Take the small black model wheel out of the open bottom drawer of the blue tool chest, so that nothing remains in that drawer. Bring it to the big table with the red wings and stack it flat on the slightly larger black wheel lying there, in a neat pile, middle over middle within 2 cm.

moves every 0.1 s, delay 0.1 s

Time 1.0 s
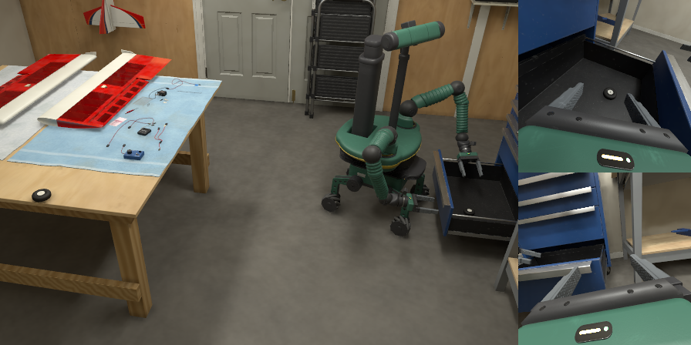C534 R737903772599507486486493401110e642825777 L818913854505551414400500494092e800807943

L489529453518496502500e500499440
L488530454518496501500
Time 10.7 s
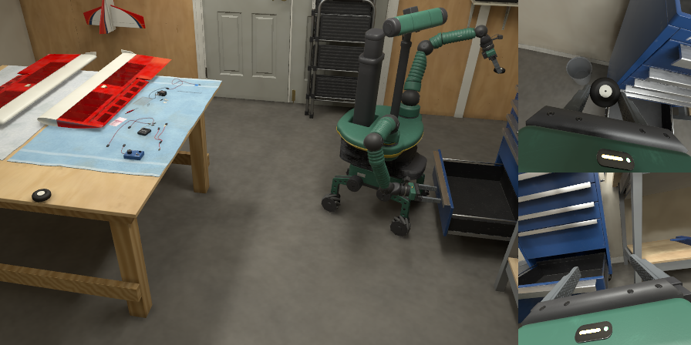C534 R737885772599507486486493401110e642807777 L856779941555583487478499403062e750753968

hold
hold
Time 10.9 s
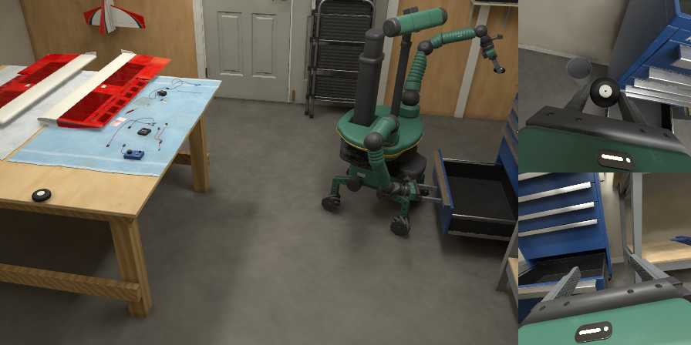C534 R737885772599507486486493401110e642807777 L856778941555583487477499403062e750753968

B499499502
B495497507
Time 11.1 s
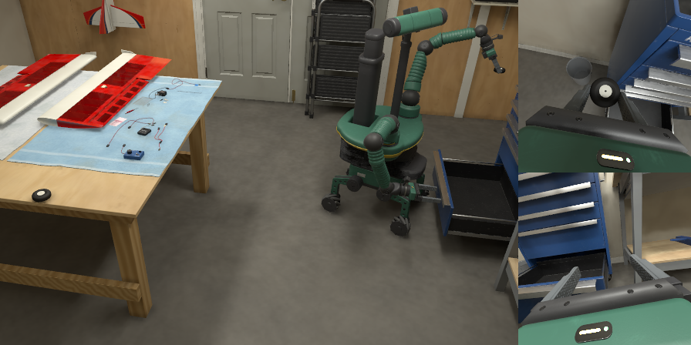C534 R737885772599507486486493401110e642807777 L856778941555583487478499403062e750753968

B489494514
B483490521
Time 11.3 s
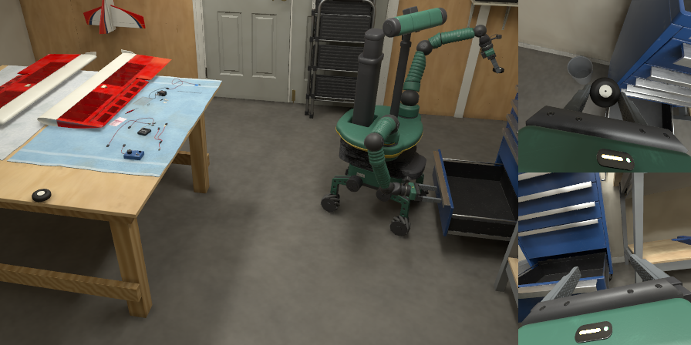C534 R737885773599507487488493401110e642807777 L854779943555583488479499402062e748753969

B479487528
B474484534
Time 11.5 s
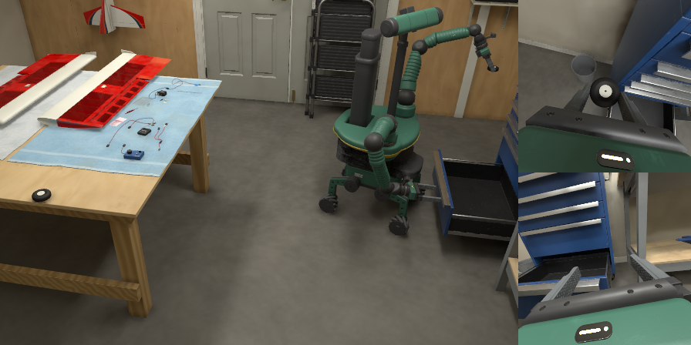C534 R737885775599507491491493401110e642807776 L848778950555583490483499402062e742753971

B469481540
B465478547
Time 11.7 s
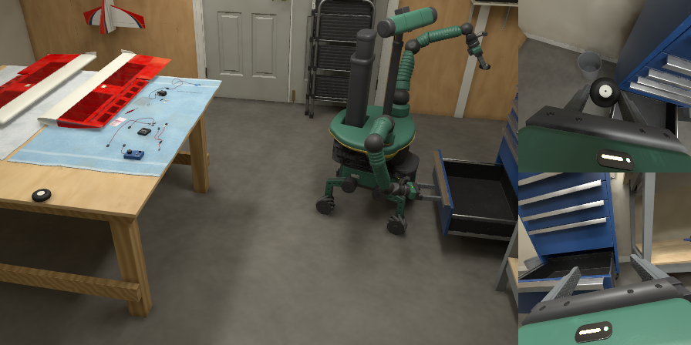C534 R736885778600507497497493400110e641807773 L837779958556583493488499401062e731753973

B461475553
B457472558
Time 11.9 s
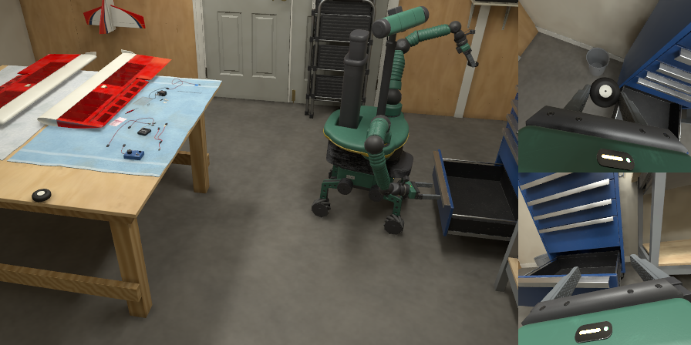C534 R736885781600507504505493400110e641807770 L822778969556583497496499400062e716753976

B454470562
B451468566
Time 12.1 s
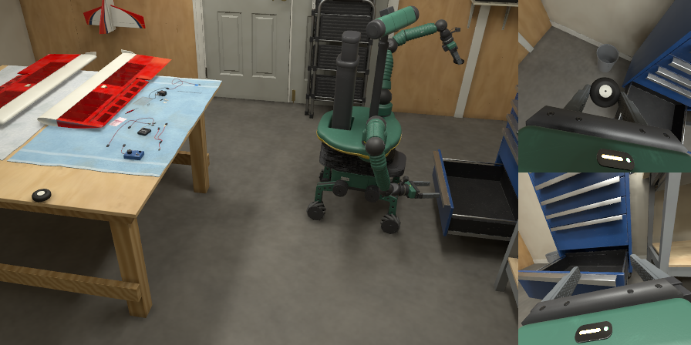C534 R734885786599507513514493401110e641807766 L803778981556583502505499400062e698753977

B448466570
B445464574
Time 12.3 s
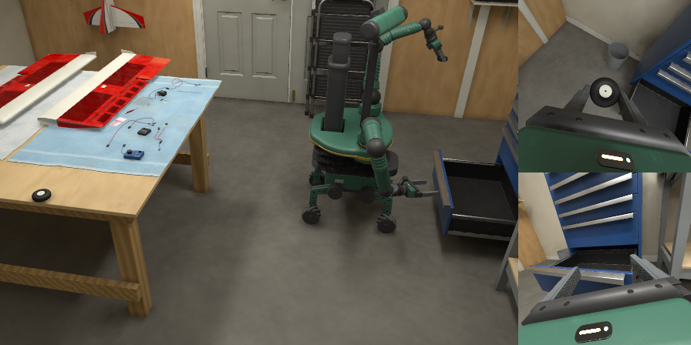C534 R732885791597507524524493403110e642807761 L780778992556583508515499401062e677753977

B444463577
B443461578
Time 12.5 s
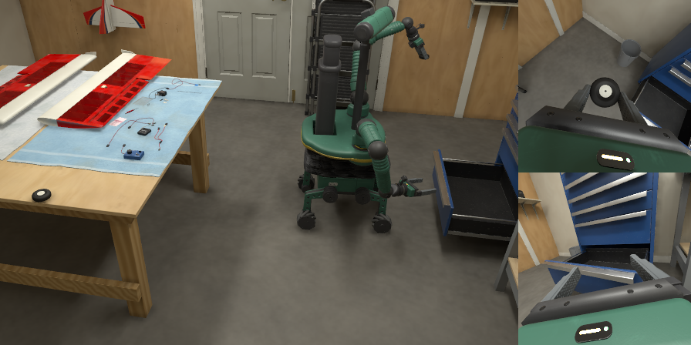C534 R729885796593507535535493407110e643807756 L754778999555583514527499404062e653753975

B441460580
B440460581
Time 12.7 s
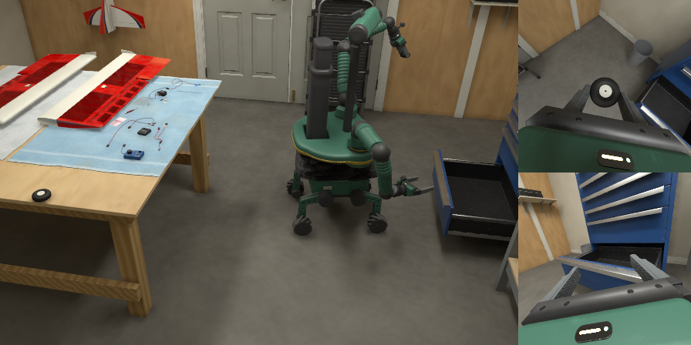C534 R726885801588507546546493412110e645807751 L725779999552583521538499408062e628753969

B441460581
B441460580
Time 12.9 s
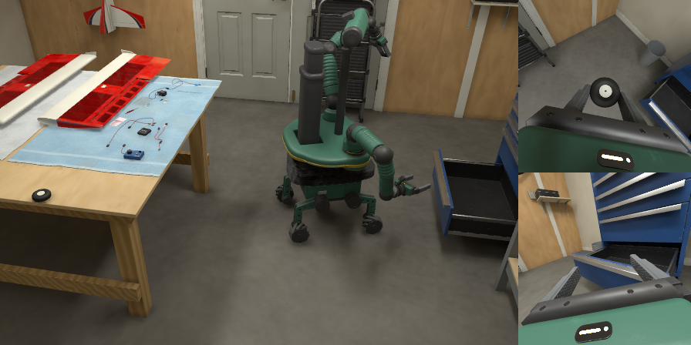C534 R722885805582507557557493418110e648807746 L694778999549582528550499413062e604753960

B442461580
B443462578
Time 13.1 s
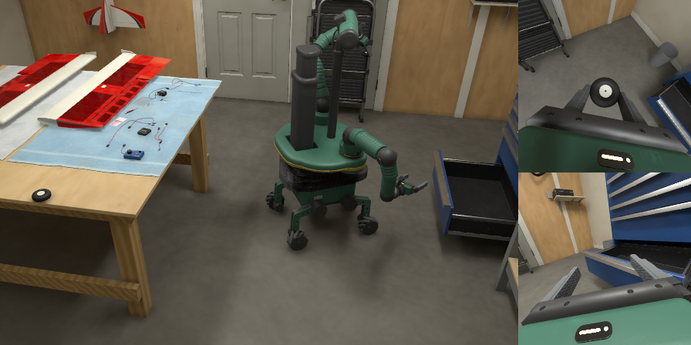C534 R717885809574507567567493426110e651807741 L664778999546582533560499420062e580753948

B444463576
B446464573
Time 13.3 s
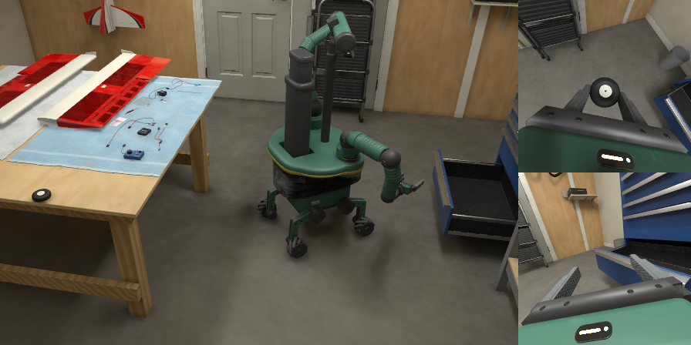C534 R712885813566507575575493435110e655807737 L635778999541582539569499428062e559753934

B449466570
B451468566
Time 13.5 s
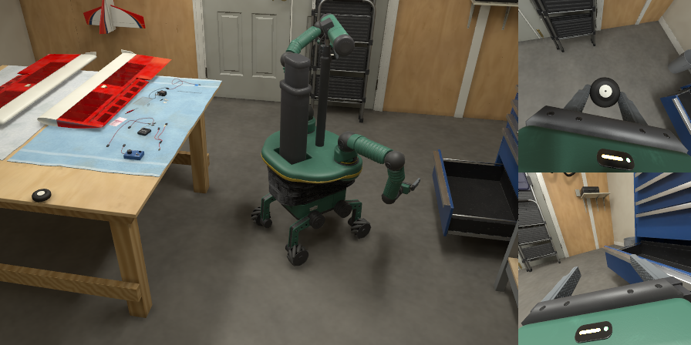C534 R707885815557507582582493444110e659807733 L609778997537582543577499436062e541753918

B454470562
B458473557
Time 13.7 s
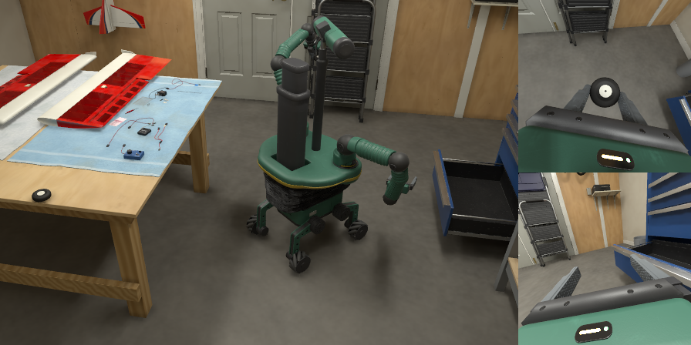C534 R702885817548507587588493452110e663807730 L587778988532582547583499444062e527753902

B462476551
B466479545
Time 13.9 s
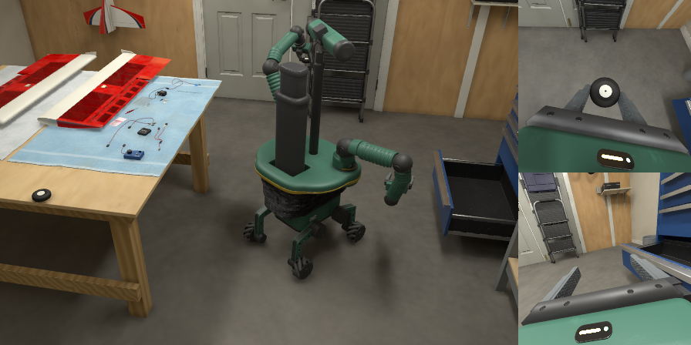C534 R698885818541507591591493460110e666807728 L568778979528582549588499452062e515753887

B470481540
B475484534
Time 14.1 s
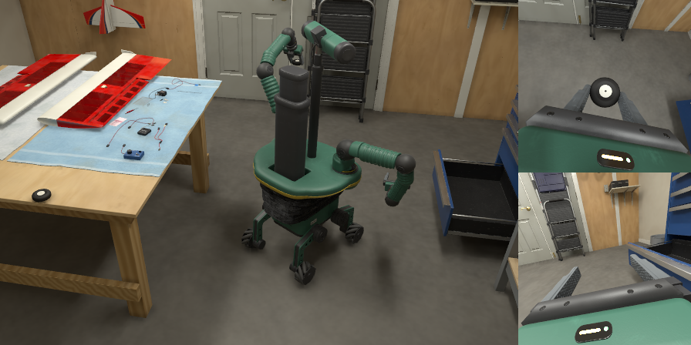C534 R695885818534507594594493466110e669807727 L555778970524582551591499458062e507753874

B480488527
B485491520
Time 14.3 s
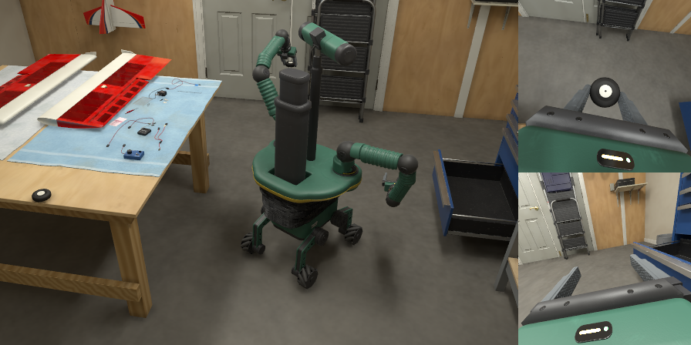C534 R693885819530507595595493471110e672807726 L545778963522582552593499462062e502753864

B490494513
B495497506
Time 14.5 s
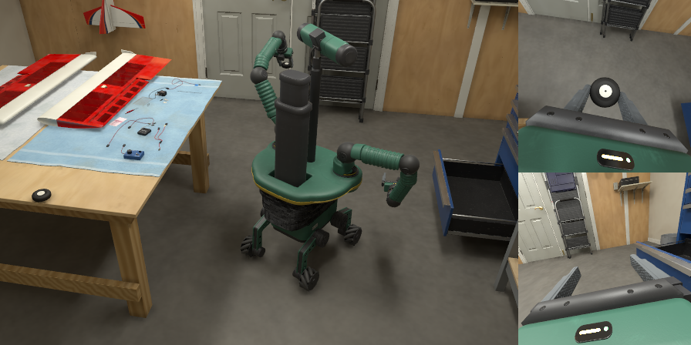C534 R691885819527507596596493474110e673807726 L540778959520582553594499465062e499753858

B497501504
B494504508
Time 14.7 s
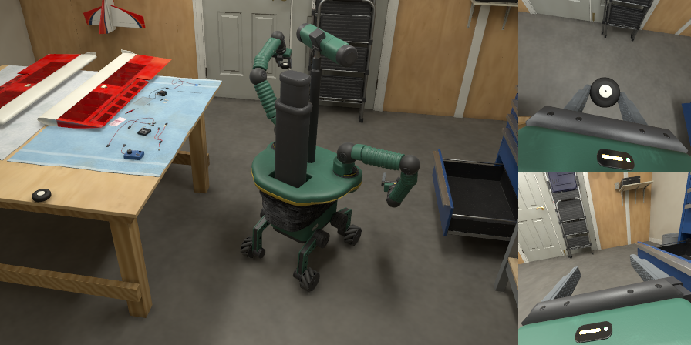C534 R691885819526507596596493474110e674807725 L539778958520582553594500466062e498753856

B489508514
B483511521
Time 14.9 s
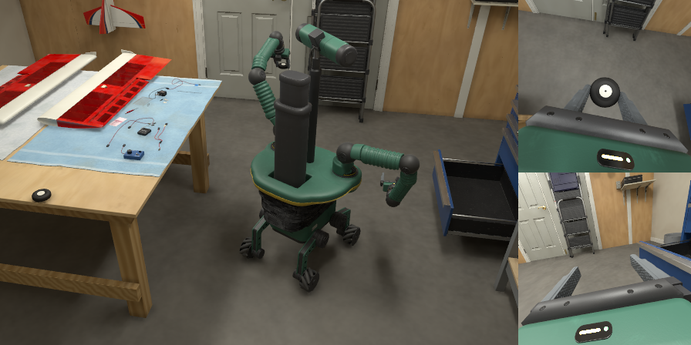C534 R688885820525507597597493476110e673807726 L534778957519583553594500467062e496753855

B478514529
B472517536
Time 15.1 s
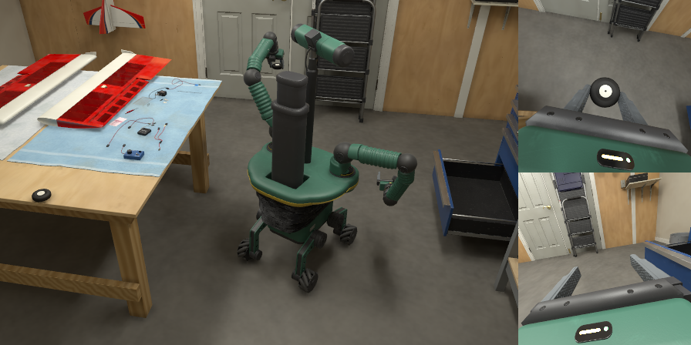C534 R682885823521507597598493479110e671807728 L523778955517583554596500471062e490753852

B467521542
B463523547
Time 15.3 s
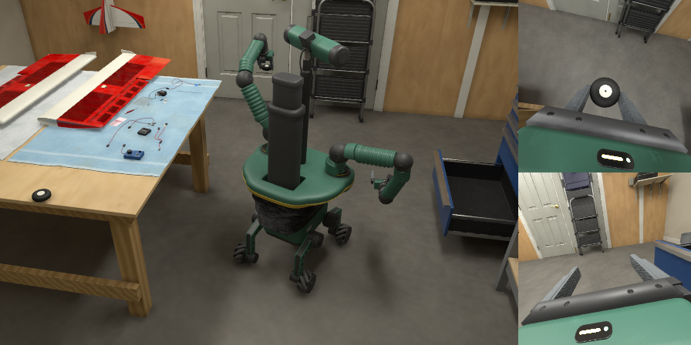C534 R673885828515507599599493485110e667807732 L506778949514583555597500476062e480753845

B459525553
B455528558
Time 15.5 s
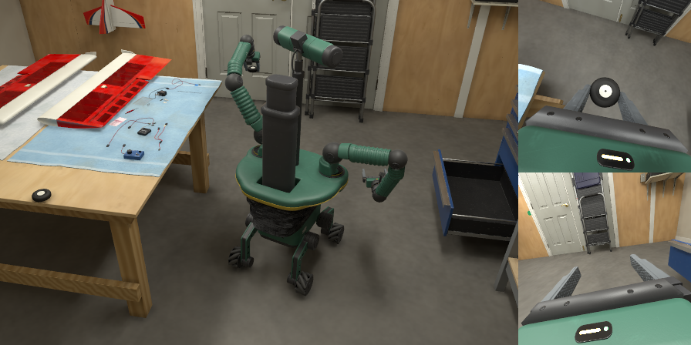C534 R660885833508507599599493493110e662807737 L484778941510583556599499484062e467753836

B451530563
B447531567
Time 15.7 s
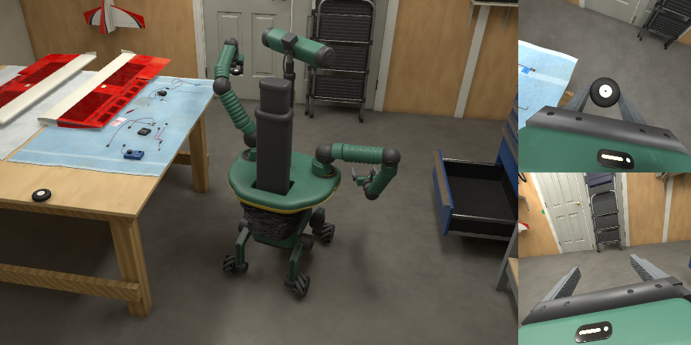C534 R644885838498507600600493502110e655807742 L459778929504583556600500493062e452753823

B444532570
B442534573
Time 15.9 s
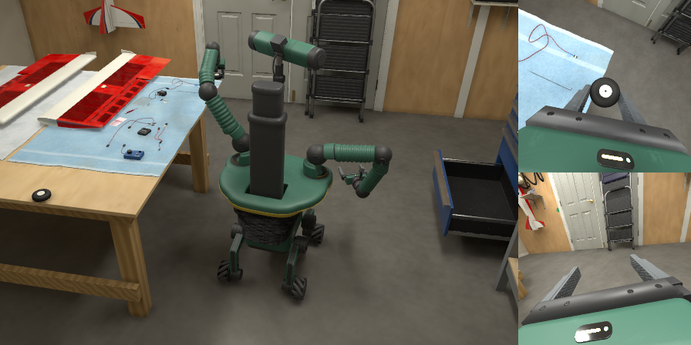C534 R625885841488507599599493513110e647807747 L431778913498583556600499504062e436753807

B441535575
B440535576
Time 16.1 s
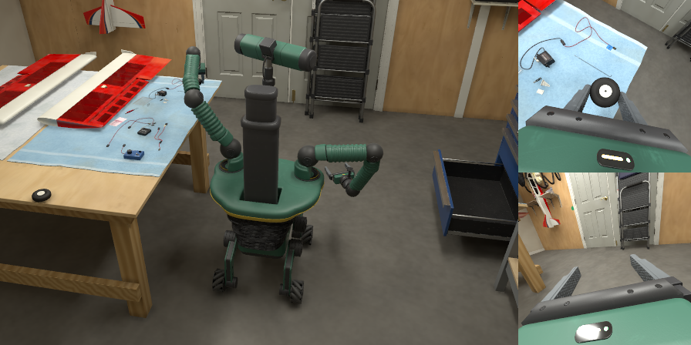C534 R604885843477507597597493524110e637807751 L403778891492583556599499515062e421753787

B439536578
B438536578
